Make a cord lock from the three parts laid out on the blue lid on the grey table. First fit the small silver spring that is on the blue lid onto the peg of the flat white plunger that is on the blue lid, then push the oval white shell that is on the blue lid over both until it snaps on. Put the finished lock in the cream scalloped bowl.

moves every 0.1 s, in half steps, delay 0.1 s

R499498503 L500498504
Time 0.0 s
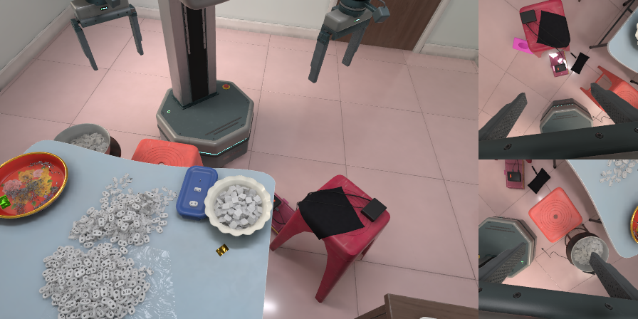C553 R416634439500600500420500440128e346537478 L570627427500600500420500440128e584570510

Re493518490
Re481542485
Re473566478
Re469580475
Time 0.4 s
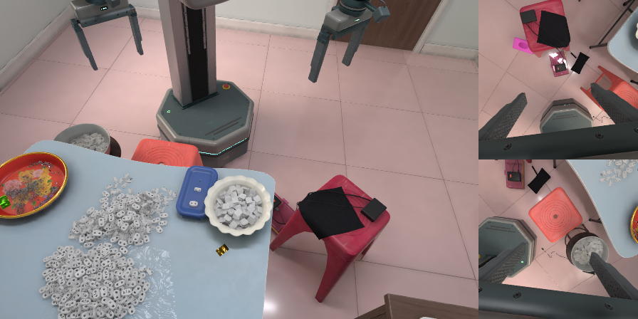C553 R416634439500600500420500441128e343542477 L570627427500600500420500440128e585570510

Re472586472
Re477586472 L501498502
Re480586470
Re484580472
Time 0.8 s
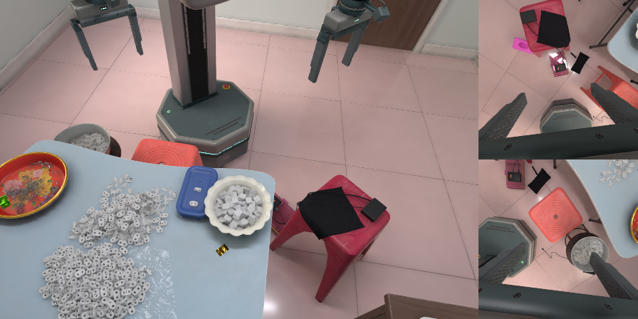C553 R416634439500600500420500441128e339555474 L570627427500600500420500440128e584570510

Re489582470
Re493576472
Re495572473
Re497564477
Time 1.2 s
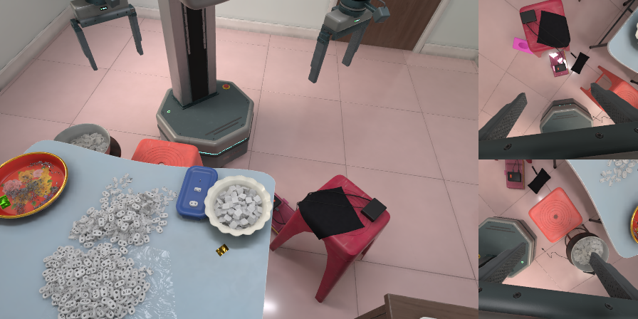C553 R416634439500600500420500440128e337567470 L570627427500600500420500440128e584570510

Re498558479
Re503554479
Re504552478
Re505548479
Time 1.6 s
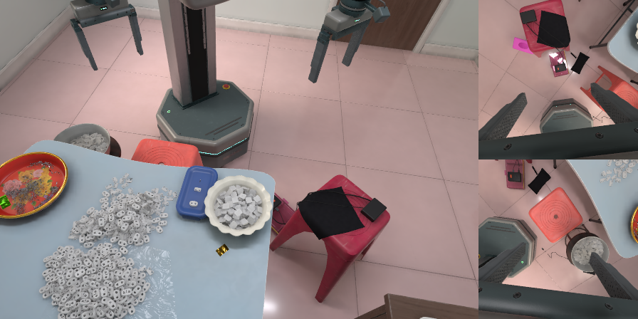C553 R416634439500600500420500441128e336575468 L570627427500600500420500440128e584570510

hold
Re507536483
hold
Re506532486
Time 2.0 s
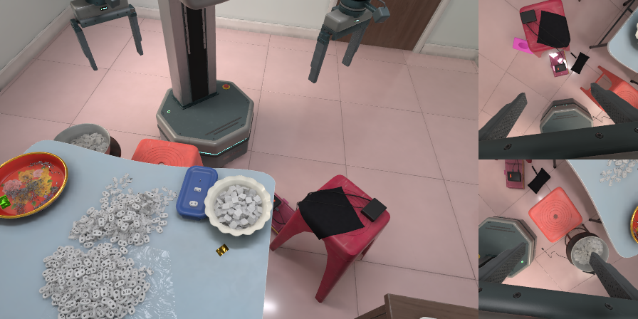C553 R416634439500600500420500441128e337579466 L570627427500600500420500440128e584570510

hold
R502498504e504530487
Re505524488
hold
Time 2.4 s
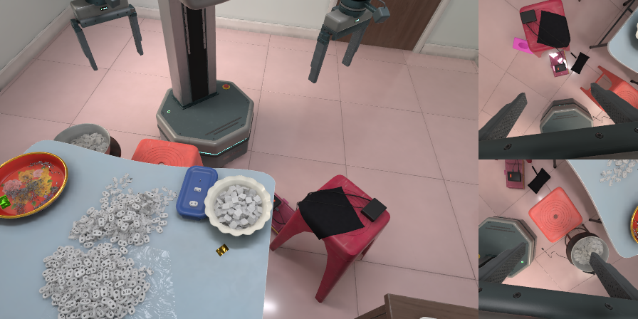C553 R416634439500600500420500441128e337585465 L570627427500600500420500440128e584570510

Re505518488
hold
Re505518488
R503498501500500500460 L499498503500500500460
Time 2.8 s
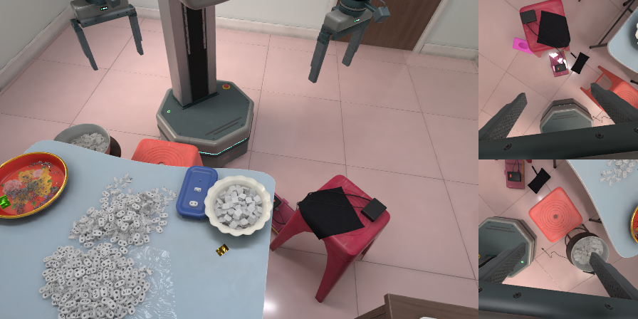C553 R416634439500600500420500441128e338587464 L570627427500600500420500440128e584570510

R511502490500504500460 L497500499496506496460
R520508474500508500460 L493504495491512491460
R536518452500514500460 L487508488484520486460
R550526434498518501461 L485512483479528481460
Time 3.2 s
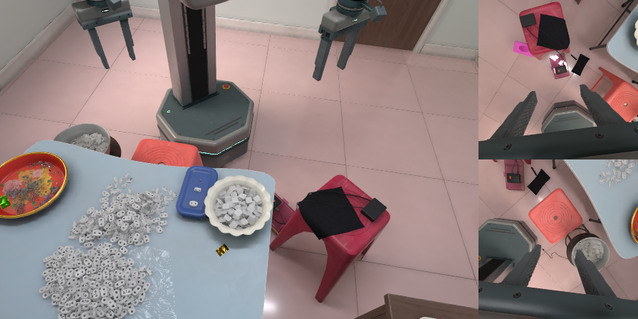C553 R418635435500600500418500443048e340588460 L569627426504600496417501444055e585570511

R561532422498522501500 L480512479476532479465
R567534415498524501500 L479514477475534477500
R567534415497526499500e568512430 L478512475474536475500e509504504
R567532415497526499500 L477512476474536475500e511500508
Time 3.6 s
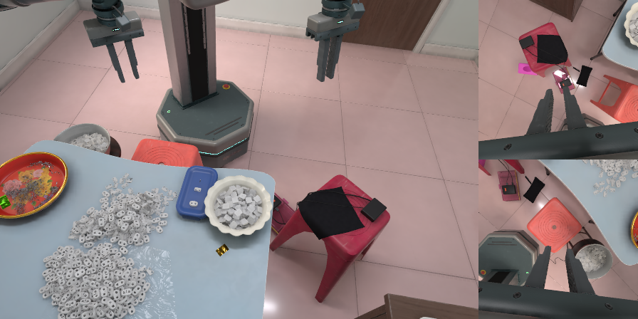C553 R427640424500600501412500453030e347590451 L566630422513598483410505458020e588570513

R565532416497526499500 L477512476474536475500
R565530416497524499500 L477510476474536475500
R564532414498524501500 L476512474474536475500
R564532414498524501500 L473512473474536475500
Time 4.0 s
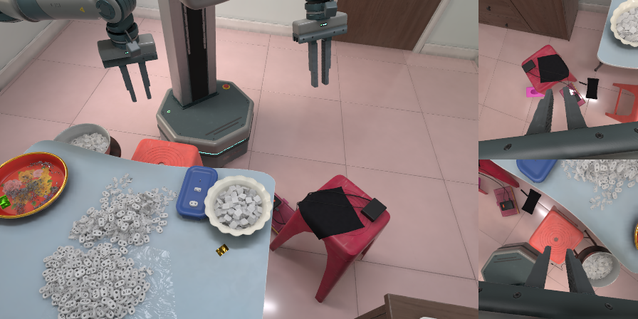C553 R439646408500600501406500467030e361592439 L562632417522591464404515477020e590570515

R566534413497526499500 L473510473474536475500
R567534412497526499500 L472510476474536475500
R567534415497526499500 L473510478474536475500
R567532415497524499500 L472510476474536475500
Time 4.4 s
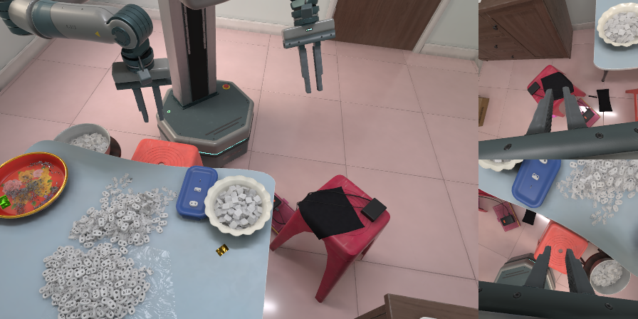C553 R449652393500600501402500481030e374595430 L557634412526581447404526494020e592572516

R565532416497524499500 L472510476474536475500e509516504
R566532413497524499500 L469508475475536477500e509518504
R566532413497526499500 L470508477475536477500e508520503
R566532413497526499500 L470508477474536475500
